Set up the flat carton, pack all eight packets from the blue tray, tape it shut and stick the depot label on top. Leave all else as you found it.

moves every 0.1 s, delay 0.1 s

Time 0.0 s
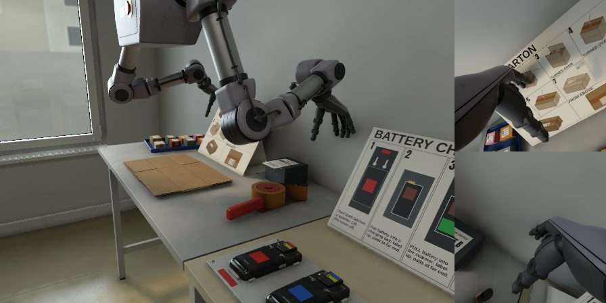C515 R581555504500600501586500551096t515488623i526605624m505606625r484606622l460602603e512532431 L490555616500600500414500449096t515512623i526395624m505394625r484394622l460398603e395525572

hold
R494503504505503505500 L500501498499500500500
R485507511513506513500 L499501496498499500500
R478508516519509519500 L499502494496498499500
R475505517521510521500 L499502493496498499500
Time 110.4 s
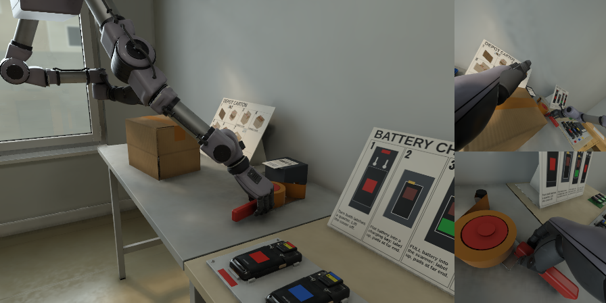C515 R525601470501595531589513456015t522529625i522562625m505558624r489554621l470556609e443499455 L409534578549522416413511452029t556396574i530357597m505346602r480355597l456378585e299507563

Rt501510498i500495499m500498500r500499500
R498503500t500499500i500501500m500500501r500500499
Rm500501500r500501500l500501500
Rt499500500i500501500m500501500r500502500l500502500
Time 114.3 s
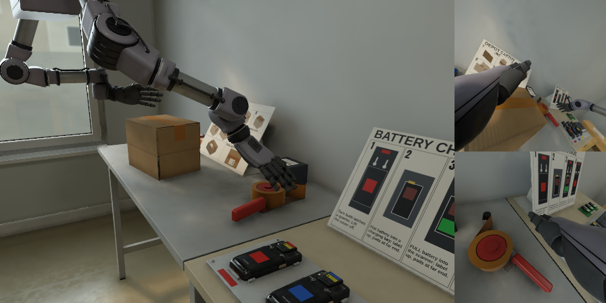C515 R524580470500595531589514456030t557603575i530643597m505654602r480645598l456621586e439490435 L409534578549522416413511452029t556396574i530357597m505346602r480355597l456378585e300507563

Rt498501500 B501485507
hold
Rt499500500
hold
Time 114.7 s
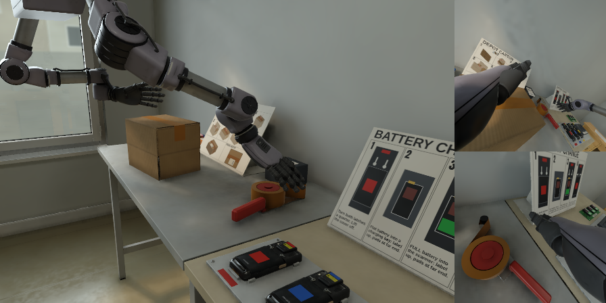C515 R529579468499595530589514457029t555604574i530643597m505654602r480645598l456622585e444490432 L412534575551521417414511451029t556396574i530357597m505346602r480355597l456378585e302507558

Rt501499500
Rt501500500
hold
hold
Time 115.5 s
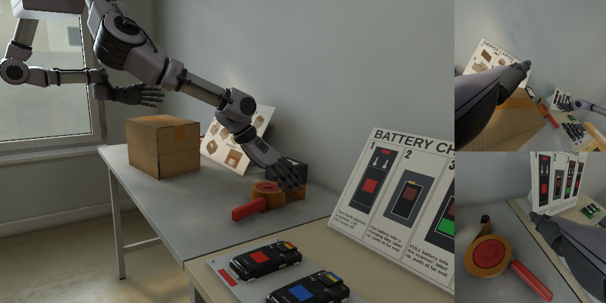C515 R527580469498594534588518456029t556604574i530643597m505654602r480645598l456622585e443489431 L412534576551522417414512451029t556396574i530357597m505346602r480355597l456378585e302507558

R469495503525516510500 L509501511504499498500
R476489504525517509500t498501500 L509501512504499498500
R482485504525518509500 L509500512504500498500
R488481504524519508500 L508501511504500498500
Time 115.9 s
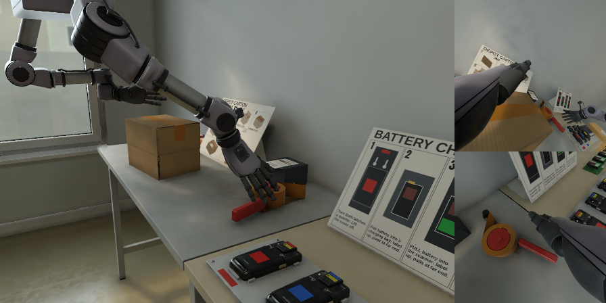C515 R513578471496577564572546449029t557604574i530643597m505654602r480645598l456622585e436485423 L416534580552525418415517451029t556396574i530357597m505346602r480355597l456378585e306509562

R494479504523519507500t500499500 L509501511504499498500
R498478502523520506500t501499500 L508501512504499498500
R502478500523520505500t501500500 L507501512503499498500
R504480498522522506500 L506502512502499499500
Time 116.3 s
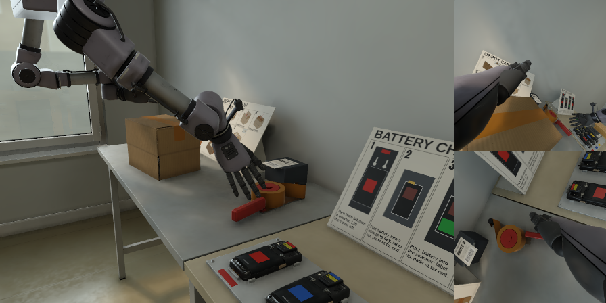C515 R511568473510553584552569451029t555604574i530643597m505654602r480645598l456622585e431482417 L419535585553528420416523451029t556396574i530357597m505346602r480355597l456378585e309511566

R505482496520523507500 L506503512502499499500
R505485494519523507500t499500500 L507503512502499499500
R504488494518523508500 L506503513502499499500
R502491495517524509500 L506502513
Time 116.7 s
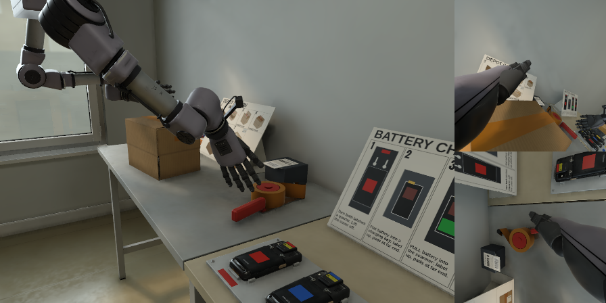C515 R514560471534530589531586460029t556604574i530643597m505654602r480645598l456622585e427479414 L422536590555529422417526451029t556396574i530357597m505346602r480355597l456378585e311511570

R502493495516524510500 L505503512502499499500
R501495495517524510500 L506503512
R500496497517523510500 L504504512501498500500
R499497499517524511500 L502505512499498500500
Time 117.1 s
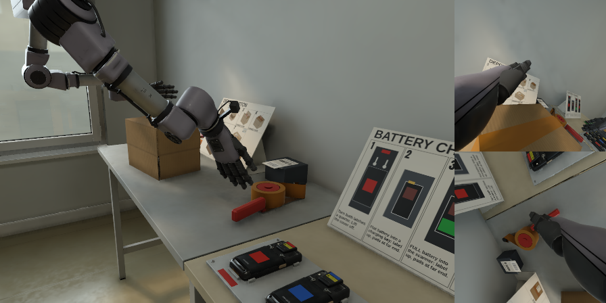C515 R515556469559516579507597475029t556604574i530643597m505654602r480645598l456622585e424478412 L424537595556530423417528451029t556396574i530357597m505346602r480355597l456378585e314512575

R498497500516524511500 L499508511498498501500
R498497500516523510500 L498509511497498501500
R498497501517522510500 L497509511497498502500
R498498502518522510500 L497508511496498502500
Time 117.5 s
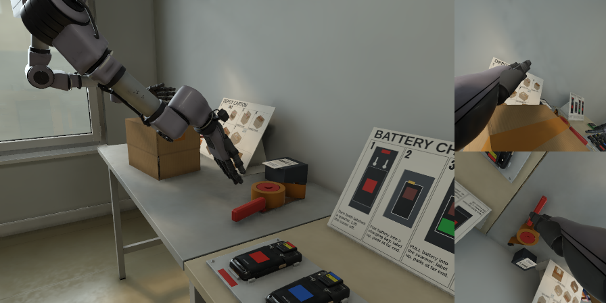C515 R516555467581511558487599500029t556604574i530643597m505654602r480645598l456622585e421479412 L425540600558529424419526448029t556396574i530357597m505346602r480355597l456378585e314512578

R498498503518522510500 L497508511496499502500
R497497503518522510500 L498509511497499501500
R498496504519522509500 L498509511497498501500
R498497504519522509500 L496509508496498502500
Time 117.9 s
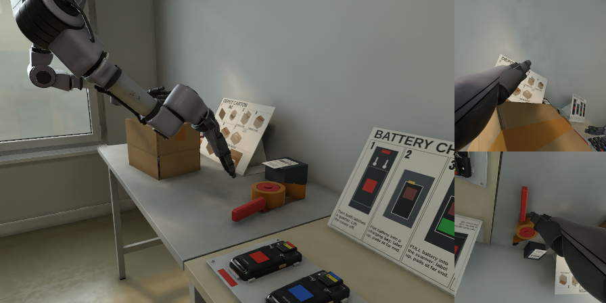C515 R515554467594512533478593531029t556604574i530643597m505654602r480645598l456622585e418480412 L423543605559527423419521445029t556396574i530357597m505346602r480355597l456378585e315511582

R498498505519522509500 L492509506495498502500
R498498504520522509500 L491510504495498502500
R497499504520522509500 L490511502495498502500
R497500503520522509500 L490511502495498502500
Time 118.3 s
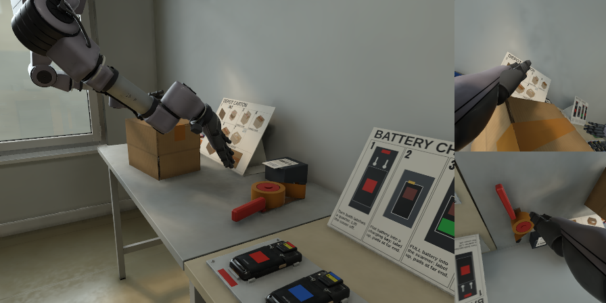C515 R515553468598519507481577561029t556604574i530643597m505654602r480645598l456622585e415483414 L421547608560523424420516442029t556396574i530357597m505346602r480355597l456378585e314510584

R497501503519521509500 L490510502494498502500
R497503502519521510500 L490510502494498502500
R496506502519521510500 L489510502494498502500
R495509500519521512500 L489510501495498502500
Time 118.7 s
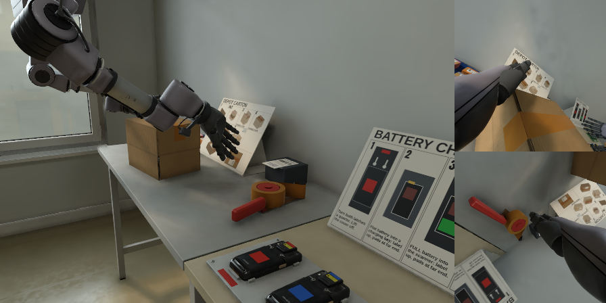C515 R513554468593534484494555583029t556604574i530643597m505654602r480645598l456622585e413485416 L417551608562518424422509438029t556396574i530357597m505346602r480355597l456378585e312510585

R493512500519521513500 L489511501495498502500
R490516500518520515500 L489510498495498502500
R487520501517520516500 L489509496495498501500
R482524503516518518500 L489507495496498501500
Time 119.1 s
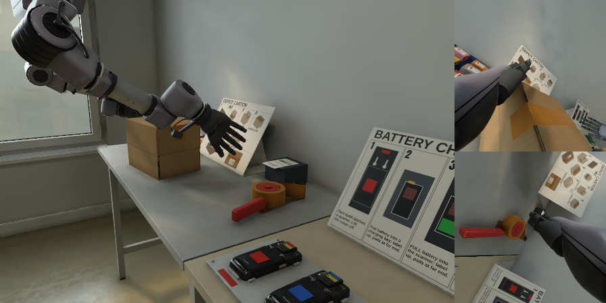C515 R510560467578556471513532594029t556604574i530643597m505654602r480645598l456622585e411489419 L413555608564515424423502436029t556396574i530357597m505346602r480355597l456378585e310509585

R479527506516516519500 L489508495496498501500
R475528510517515521500 L488508495495498501500
R472529513517514522500 L488509495495499501500
R470527517517513522500 L489508495496499501500
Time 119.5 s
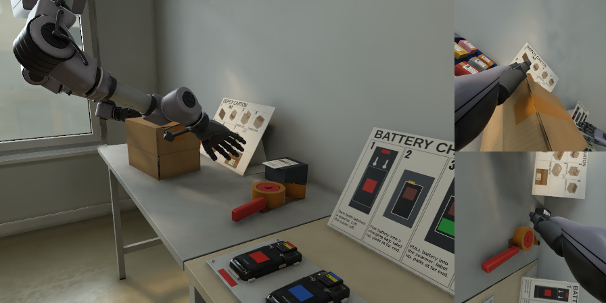C515 R501571470552580471529515594029t556604574i530643597m505654602r480645598l456622585e408493423 L408558606566511425425497434029t556396574i530357597m505346602r480355597l456378585e307508583

R468526520517512523500 L489508495496498501500
R465523524517512523500 L489507494497498501500
R463521527517511523500 L490506492497499500500
R461517531518510524500 L490505491498499500500
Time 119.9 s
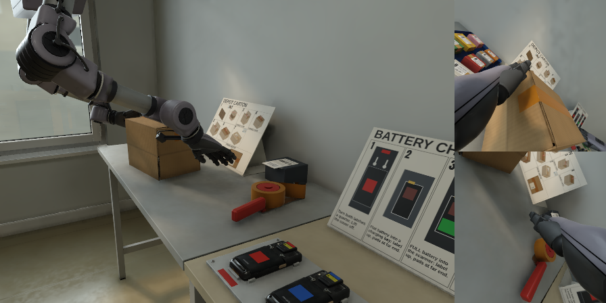C515 R486583478520597486542505590029t556604574i530643597m505654602r480645598l456622585e406496427 L404561604567507427427492432029t556396574i530357597m505346602r480355597l456378585e304508582

R464512530517508522500 L491504491498499500500
R477506520511505514500 L495502494
R491503508505503506500 L498501498
hold
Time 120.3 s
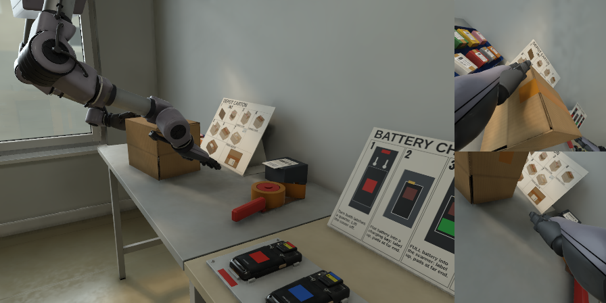C515 R471588490491599506552499585029t556604574i530643597m505654602r480645598l456622585e404499430 L400563601568505427428490431029t556396574i530357597m505346602r480355597l456378585e302507580

R501500499
R498500502501500502500 L499500499
R485502514507503509500 L496502496500499500500
R471503528514506517500 L493504493499498499500
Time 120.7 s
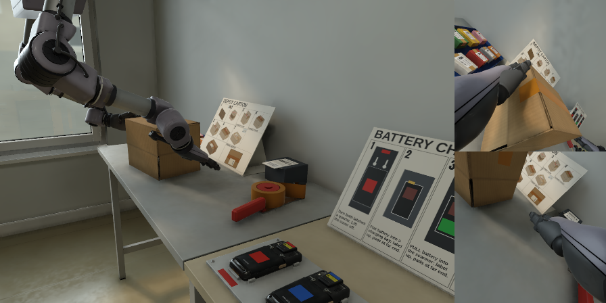C515 R471588491489599508553499585029t556604574i530643597m505654602r480645598l456622585e405499430 L400563601568505427428491432029t556396574i530357597m505346602r480355597l456378585e302507580

R463501536519508522500 L490505491498498499500
R463498538520508523500 L490504491498498500500
R467493536519508523500 L492503491498499500500
R467490537520508523500 L493503490
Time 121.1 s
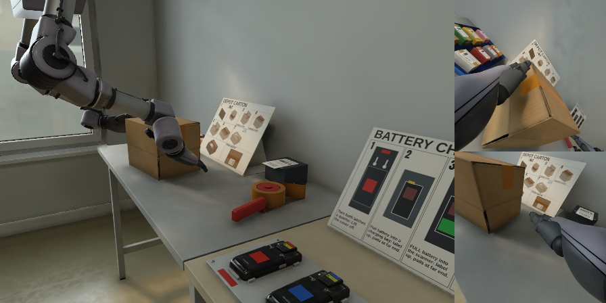C515 R457588504466589531561496579029t556604574i530643597m505654602r480645598l456622585e403501434 L397564598570503429430490430029t556396574i530357597m505346602r480355597l456378585e300507577

R470487535520508523500 L495502492500499499500
R473484533520509522500 L496502492
R476481532521510523500 L495502492500499499500
R480480529520510522500 L495501492500499499500
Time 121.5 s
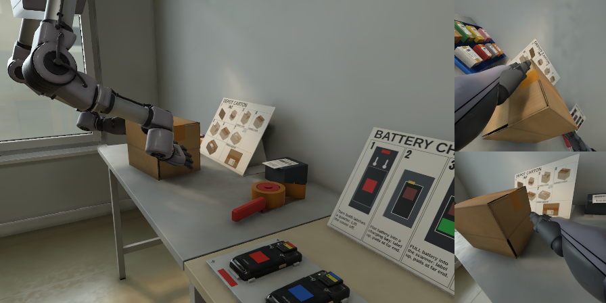C515 R443582520447562557571497570029t556604574i530643597m505654602r480645598l456622585e400504438 L395565594571502430430490429029t556396574i530357597m505346602r480355597l456378585e299506575

R484478526520510522500 L496501493
R487478522520510522500 L497501493500499499500
R491478519520511522500 L496501493
R495480515518511520500 L495501493500499499500
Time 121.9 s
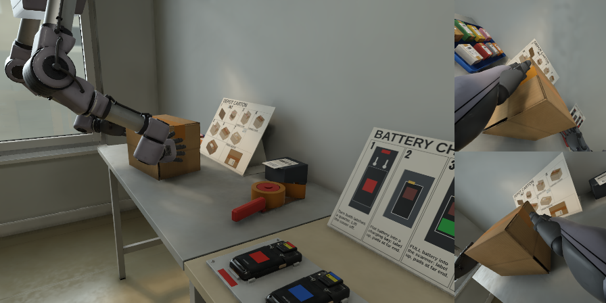C515 R436572531443526578581502559029t556604574i530643597m505654602r480645598l456622585e398506443 L393566591572501431431491428029t556396574i530357597m505346602r480355597l456378585e298506573

R498487508512508513500
L499500498
hold
R500500501
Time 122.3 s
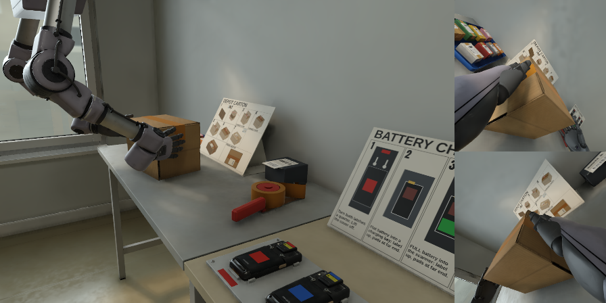C515 R435566536449501586586509550029t556604574i530643597m505654602r480645598l456622585e396507445 L392566589573501432432491427029t556396574i530357597m505346602r480355597l456378585e297506572

R499500502 L501500499
R495500510500499500500 L505500495500499500500
R491500519500498500500 L510500490500498500500
R489500526500497500500 L513500487500497500500
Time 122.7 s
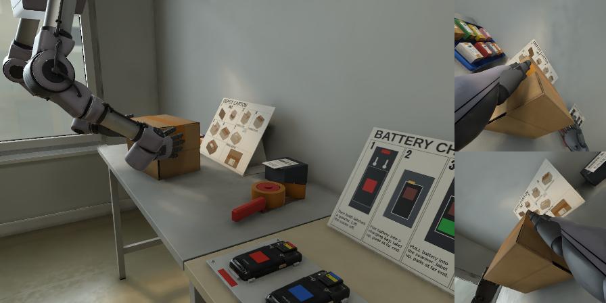C515 R434566537449501586586509551029t556604574i530643597m505654602r480645598l456622585e395507446 L392566588573501432432491427029t556396574i530357597m505346602r480355597l456378585e298506571

R490500524500497500500 L512500487
R494500515m500497503 L508500492
R496497507499498501500m500496504 L503497495499500501500r500501501
R498482505495497506500i500499502 L503482497494501506500i500501502m500504505r500503503
